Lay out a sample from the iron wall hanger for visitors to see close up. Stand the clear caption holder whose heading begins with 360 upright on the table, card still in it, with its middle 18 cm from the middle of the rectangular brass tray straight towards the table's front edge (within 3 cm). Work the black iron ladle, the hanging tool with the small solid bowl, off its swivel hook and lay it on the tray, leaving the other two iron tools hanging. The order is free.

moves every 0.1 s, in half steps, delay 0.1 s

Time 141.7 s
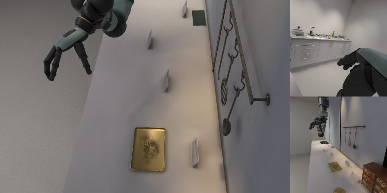C551 R438649396493587451416468455096t515488623i526605624m505606625r484606622l460602603e461668480

hold
R500494500
R500480500e500482500
R500464500e500464500
R500454500e500456500
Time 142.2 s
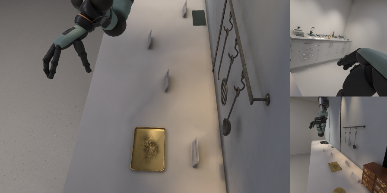C551 R438646396493587451416468455096t515488623i526605624m505606625r484606622l460602603e461667480

R500452500e500456498
R500454500e500458500
R500462500e500460502
R500478502e500468504
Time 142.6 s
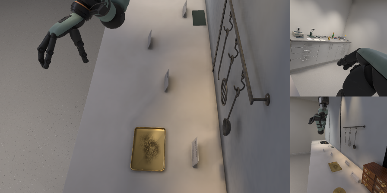C551 R438635396493587451416468455096t515488623i526605624m505606625r484606622l460602603e461657480

hold
hold
hold
R500498498
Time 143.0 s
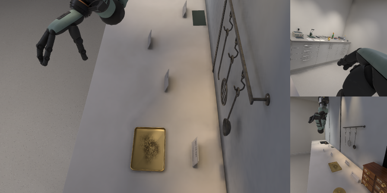C551 R438634396493587451416468455096t515488623i526605624m505606625r484606622l460602603e461653480

hold
R506504499500498500500t500503501i500497501m500497500r500497500l500498501
R520512498500492498500t500506501i499494501m500493500r501494500l501495502
R539524494502484496500t500509501i499491501m500490500r501491500l501493503
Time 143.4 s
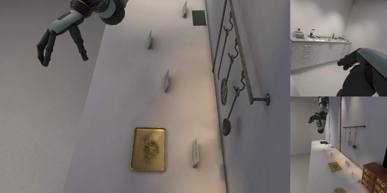C551 R439634396494587451417468454096t515489623i526604625m505605625r484604622l461601604e461653480

R559538492503474494500t500510500i499490500m500489500r501490500l501494503
R576548487503468494500t500511500i499490500m500489500r501489500l501495503
R586554488503466494500t500511500i499490500m500489500r501489500l501493503
R590554485503464492500t500511500i499490500m500489500r501489500l502493502
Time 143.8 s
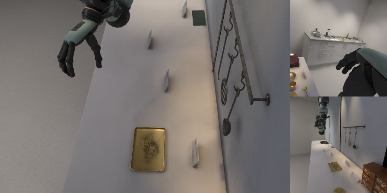C551 R453643394507588453427473438073t515502624i524591626m505591625r485591622l462593607e465659484

R592556487503464492500t500511500i499489500m500489500r501489500l502492501e533538529
R592554485503466492500t500511500i499489500m500489500r501489500l502491500e530530523
R590550487503468492500t500511500i499489500m500489500r501489500l502491500e523516512
R588548487503468492500t500510500i499489500m500489500r501489500l502490500
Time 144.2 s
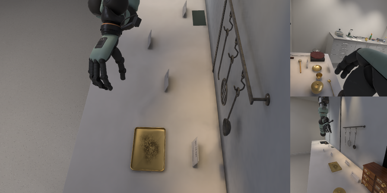C551 R474655391523589460444478420046t515516624i523577626m505577625r486578622l465582609e472667489

R592550487503466492500t500509500i499494500m500495500r500495500l502490500
R594552485503468492500t500502500i499494500m500495500r500495500
R594550485503468494500t500503500m500497500r500497500l501495500
R596548486503468494500t500501500m500499500l501496500
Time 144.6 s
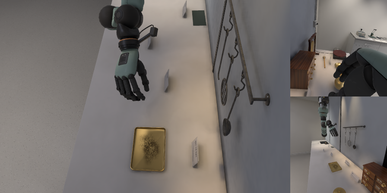C551 R495666388537588470465483408029t515524624i522568626m505569625r487569622l467571609e478669491

R596546486503470492500t501512497i499493498m500497499
R596546486503470492500t500501500i500500499m500499500r500499500
R596546486503472494500t499500500i500502500
R598544486503472494500i500504501
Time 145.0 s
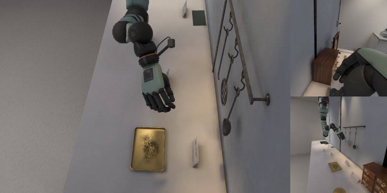C551 R517677386547586482487486402020t516530623i522564625m505566625r487567622l468568609e483670491

R600544486503472494500
R596540486501474494500
R592538487501476494500
R577534490503478494500
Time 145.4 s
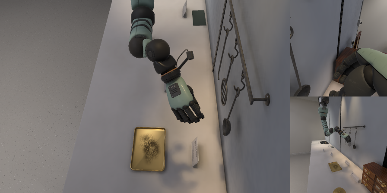C551 R539686383553585494507488401024t515527624i522567626m505566625r487567622l468568609e490667487

R555524491502484496500
R535514495500490498500
hold
hold
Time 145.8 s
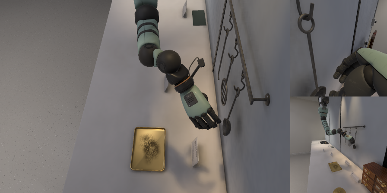C551 R550691382555583501518489402024t515527624i522567626m505566625r487567622l468568609e494662482

R500500500
hold
R504502500t500502500i500497500m500497500r500497500l501498500
R516508504t501502500i500498500m500499500l501497500
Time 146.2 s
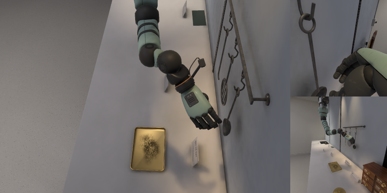C551 R550691382555583500517489402024t515527624i522567626m505566625r487566622l468568609e495662482

R529516507t501509498i500495499m500498499
R539520508t500501500i500499500m500499500
R541520508t500502500i500497500
R537518508t501508498i500494498m500497499
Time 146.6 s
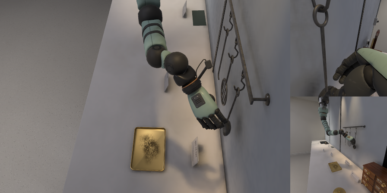C551 R557694383555583501518489402016t515532623i522563625m505564625r488564622l468565609e498663484

R527514507t500499501i500501500m500499500
Ri500502500
hold
hold
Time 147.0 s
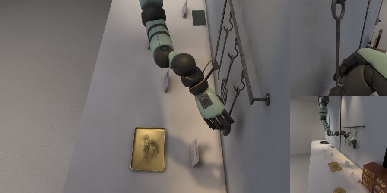C551 R562697384555583500518489402016t515532624i522563625m505563625r488564622l468565609e501664485

R500500500t500503500i500498500m500497500r500497500l500498500
Rt500505500i500496500m500495500r500495500l501496500
Rt500505500m500495500r500495500l501496500
Rt500505500i500496500m500495500r500495500l501496500
Rt500505500i500496500m500495500r500495500l501496500
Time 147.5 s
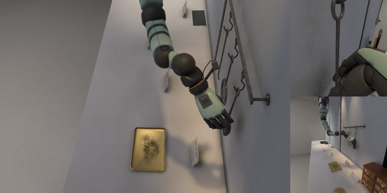C551 R562697384555583500517489402009t515535625i522560625m505559625r488559622l469561609e501664485

Rt500505500i500496500m500495500r500495500l501496500
Rt500505500i500496500m500495500r500494500l501495500
Rt500500499i500496500m500498500l501495500
Rt500508498i500497499m500498499r500496500l501494500
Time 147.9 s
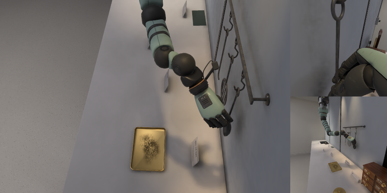C551 R562696384555583500517489402001t515539625i521556625m505554626r489553622l470556609e501664485

Rt501516494i500494497m500497498l501496500
Rt503525490i499491496m500495497
Ri499489495m500493496
Rt503521491m500491496
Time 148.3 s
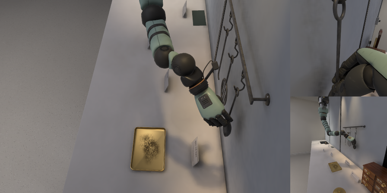C551 R562697384555583500517489402000t515542624i521555625m505554626r489550622l471551609e501664485

Ri499488495m500490495
hold
hold
R494498501501500506500
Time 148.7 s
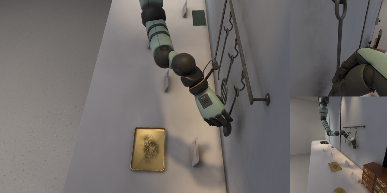C551 R562696384555583500517489402000t515543624i521555625m505555626r489550622l471551609e501664485

R486494503503500512500
R476488504502500520500
R467482505501500526500
R467476505504500524500
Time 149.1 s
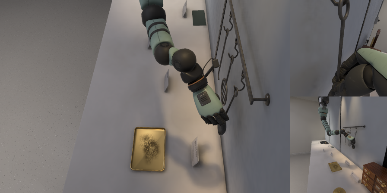C551 R557695385545589501518492402000t515543624i521555625m505554626r489550622l471551609e501664485

R468472503502500520500
R472472501501500512500
R476474504
R468474503502500502500
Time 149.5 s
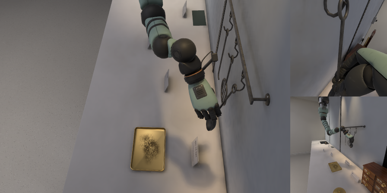C551 R550690386534594502519496402000t515543624i521555625m505555626r489549622l471551609e500663483

R457476504
R455482504500500502500t503518492i499491497m500489495
R461488504500498504500
R480494502
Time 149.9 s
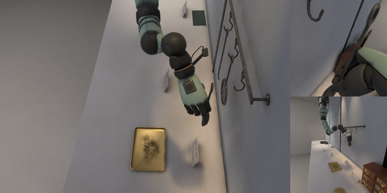C551 R541685387532595502519496402000t515544624i521553625m505555626r489549622l471551609e496661481

R494496499
hold
hold
R495510506500498504500
R489520513497492508500
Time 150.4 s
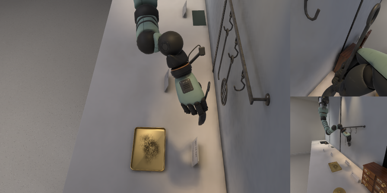C551 R540685387531595503520496402000t515544624i521553625m505555626r489549622l471551609e494661481

R480534520493486513500
R471544525488482519500
R467554533488480521500
R462558534488478523500
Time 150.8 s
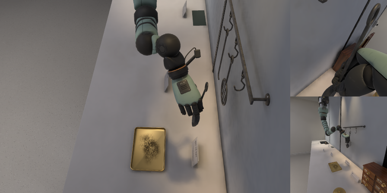C551 R535692391521598500529494405000t515544624i521553625m505555626r489549622l471551609e493666486

R462558534487478525500i499491496m500489494
R464560535487478525500
R464560535487476525500
R464560537487476525500
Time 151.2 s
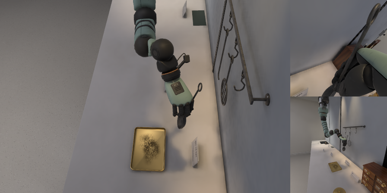C551 R526705398504600493546492412000t515544624i521553625m505554626r489549622l471551609e492675498

R464560537485478525500
R462560536485478525500
R462560536487476525500
R462560534487476525500m500488493
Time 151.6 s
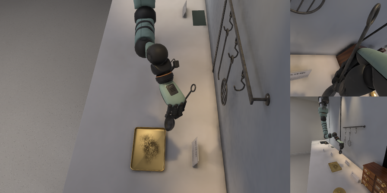C551 R518718406488598482562493422000t515544624i521553624m505554626r489549622l471551609e491682512

R462562536485478525500
R462562536485478525500
R462560536487476525500
R462560536487476525500
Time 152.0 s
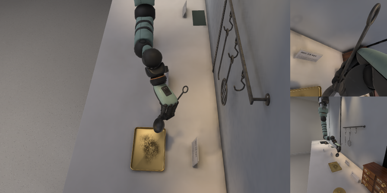C551 R509732414475592469575499434000t515544624i521553624m505554626r489549622l471551609e490687525

R462562536487478525500
R462562536487478525500
R462560536485476525500t502517493
R462560538485476525500
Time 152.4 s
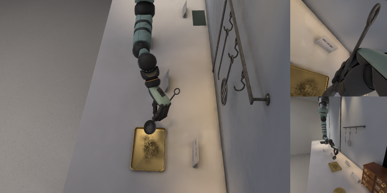C551 R500745421465582455585508448000t515544624i521553624m505554626r489549622l471551609e490689536

R464558535488478523500
R467552529490482521500
R476538522492486517500
R484526517495490512500
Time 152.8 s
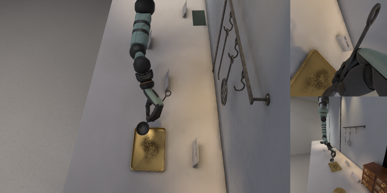C551 R491757428460571442590519461000t515543624i521553624m505554626r489549622l471551609e490690543

hold
R498502502
hold
R500500500
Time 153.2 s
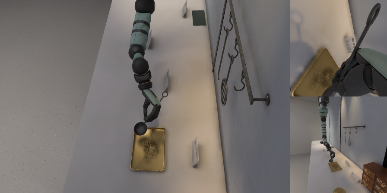C551 R489760430459567438591523465000t515543624i521553624m505554626r489549622l471551609e490690545

B501500500
B509500500
Ri499493497m500487493 B523500500
B539501500
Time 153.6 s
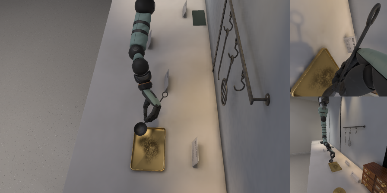C551 R489761429459567439591523465000t515543624i521553624m505554626r489549622l471551609e490690543

B549501501
B553501501
B550500500
B540500500
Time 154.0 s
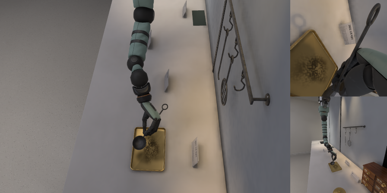C551 R488760409459567438591523465000t515543624i521553624m505554626r489549622l471551609e489690524

B525500500
B509500500
hold
hold
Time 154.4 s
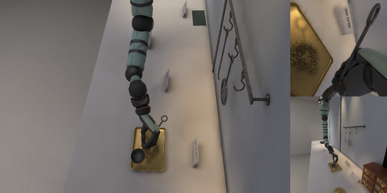C551 R488760396459567438591523465000t515543624i521553624m505554626r489549622l471551609e488690511

Rt501517493m500487492
hold
hold
R500516502
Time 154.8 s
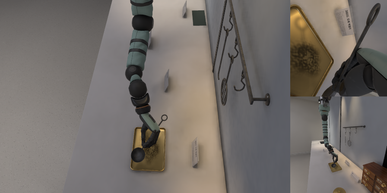C551 R488760397459567438591523465000t515543624i521553624m505554626r489549622l471551609e488690512

R500534504498500498500
R499548506496498496500
R497552506
R498548504
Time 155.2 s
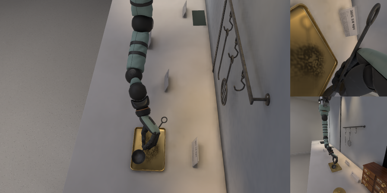C551 R488767398461567437591521465000t515543624i521553624m505554626r489549622l471551609e488690510

R500542500500500498500
R500536500
R500532502t501513495i500494498m500490494
R502520502t500505498i500497499m500497499
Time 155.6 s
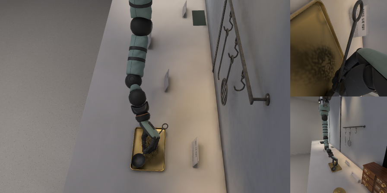C551 R487776398461567437592520465000t515543624i521554625m505553625r489549622l471551609e486689505

R500508500t500501499i500499499m500501501
Rt500501499m500502501r500501500l500501500
Rt500501499i500499499m500502500r500502500l500502500
Rt500501499i500499499m500502500
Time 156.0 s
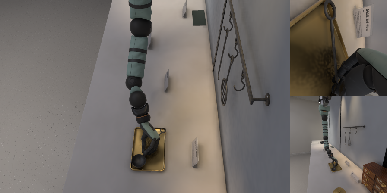C551 R487779398461567437592520465000t515540624i521556625m505554625r489550622l471551609e486689503

Rt500499500i500501500m500504501r500504500l499504500
Rt500493500i501506500m500508501r499508500l498508500
Rt500489500i501509500m500509500r499511500l498512500
Rt500492500i501508500m500505499r499509500l498509500
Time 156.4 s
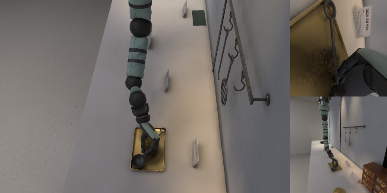C551 R487779398461567437592520465008t515537624i522560625m505561626r488556622l470557609e486689503

Ri500503500m500501499
Rm500499500
Ri500500501
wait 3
R500486502t500496500i501506500m500504500r500505500l499504500
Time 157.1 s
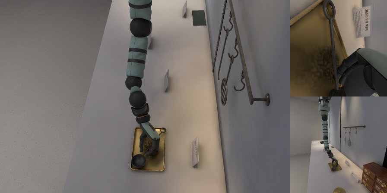C551 R488779398462567437592520465018t515530624i522564625m505563625r488563622l468564609e486689503

R502468504502498502500i501507500
R505444507i500503500
R511426507504496502500i500499500r500501500
R531422507508494503500
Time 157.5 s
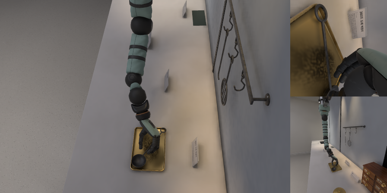C551 R488772399462568437592521466026t515527624i523570625m505567625r487568622l468568609e487690508

R554430503512490503500
R578456500514488505500
R593484495514488505500
R601496494514488505500
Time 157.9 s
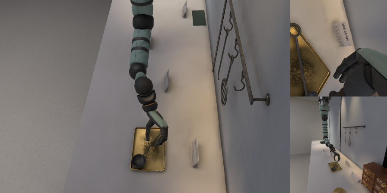C551 R499758400464571440593526475026t515526624i522568625m505567625r487568622l467568609e488690513

R599496494516486506500
R601498496516486506500
R601498494514486505500
R601498496516486506500
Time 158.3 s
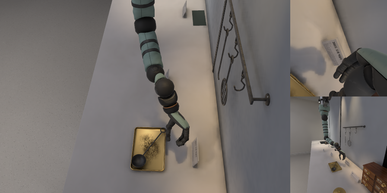C551 R521757399466576445594533487026t515526624i522568625m505567625r487568622l467568609e491689504

R597500494516488506500
R589504495514488503500
R575512497514488503500
R542522498510490503500
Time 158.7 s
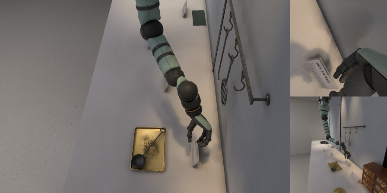C551 R543758398468580450593537500026t515526624i522568625m505567625r487568622l467568609e499686492

R514528497506494503500
R498520502504498500500
R498506500
hold
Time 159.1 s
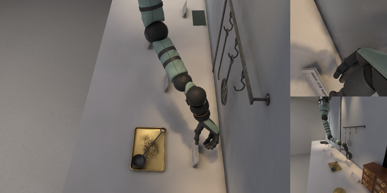C551 R548763398468582453592539507026t515526624i522568625m505567625r487568622l467568609e503684486

R500500500
R500502500t500501500i500498500m500498500r500498500l500498500
R494514497t501500500i500499500m500499500r500497500l501497500
R488530495t501505499i500497499
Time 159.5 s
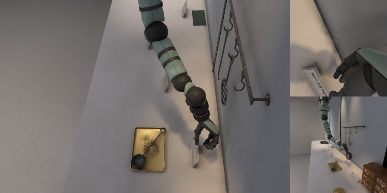C551 R548763398469583453592539507024t515527624i522567625m505566625r487567622l468567609e503684486

R483540492t500500501i500499500m500499500l500499500
R481546490t500499500m500499500
R483544492t500504499i500497499m500498499
R489534493t500501500i500499500m500499500
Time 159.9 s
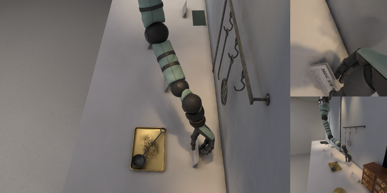C551 R544772396468583453592539506023t515527624i522565625m505565625r488565622l468566609e503682482

R492520499t500503500i500499500
Rt500507499i500497500m500498500
R500500502t501515496i499492498m500496499
Rt500499500i500499500m500498500r500498500l500498500
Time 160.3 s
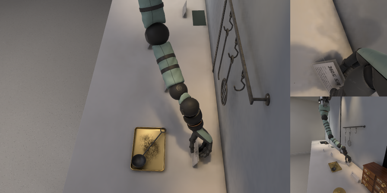C551 R543776396468583453592539507014t515534623i522562625m505564625r488565622l468566609e504681479

Rt500498502i500499501m500496501r500495500l501495500
Rt499496503i500500502r500495500
Ri500497500m500495500r500494500l501495500
Rt500504500i499495500m500494500r501494500l501495500
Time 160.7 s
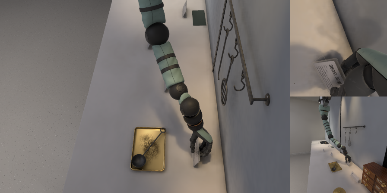C551 R543776396469583453592539507010t515534624i522560626m505559626r488560622l469561609e504681479

Rt500505500i499494500m500494500r501494500l501495500
Rt500505500m500495500r501494500l501495500
Rt500505500i499494500m500496500r500495500l501495500
Rt501505498i500496499m500498499r501494500l501493500
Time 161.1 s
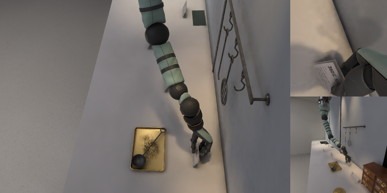C551 R543776396469583453592539507001t515538625i521555626m505553626r489553622l470555609e504681479

Rt501512495i499494497m500497498
Rt502518492i499491495m500496497r500496498
Rr500497499
Rt502518493i499489495m500495498r500497499l500499500
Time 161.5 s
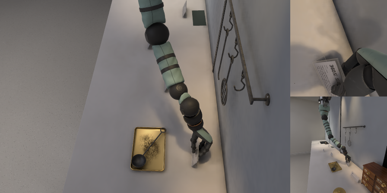C551 R543776396469583453592539507000t515539624i521554626m505552625r489549622l471549609e504681479

hold
R500498500
R496488500
R494476499
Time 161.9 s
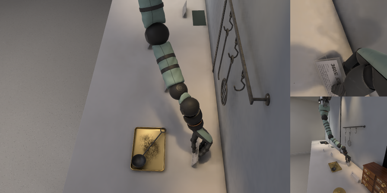C551 R543775396469583453592539507000t515540624i521555626m505552625r489549622l472549609e504681479

R488462501
R486452501
R488458503t501517494r500496498
R492470501
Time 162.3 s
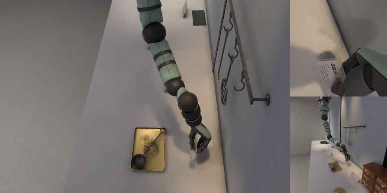C551 R540767396469583453592539507000t515540624i521555626m505552625r489549622l472549609e501684484

R496484500
hold
R500500500
hold
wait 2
